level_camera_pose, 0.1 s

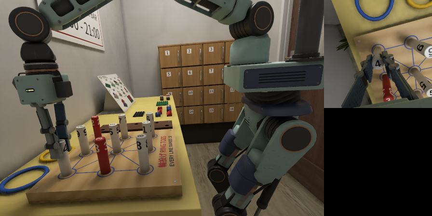R -275 176 375, -1 100 -1, 1 1 100, 25. Base. Camera 255, -2 24 97, 100 8 0
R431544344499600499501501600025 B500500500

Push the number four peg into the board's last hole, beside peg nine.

R431545344499600500501500600056
